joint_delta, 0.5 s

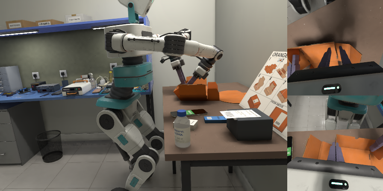R joints 83 17 -96 77 -61 100 -119, 346 -64 52, -64 -1 -77, -1 100 0, 2. L joints 97 36 -108 141 -115 82 -71, 332 121 54, 31 0 -95, -1 100 0, 35. Torso joints 274. Base. Camera 492 -1135 303, -32 92 -23, 95 31 -8

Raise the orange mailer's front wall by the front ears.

R498497500491504505496533 L500500500499501499498465 B500500500
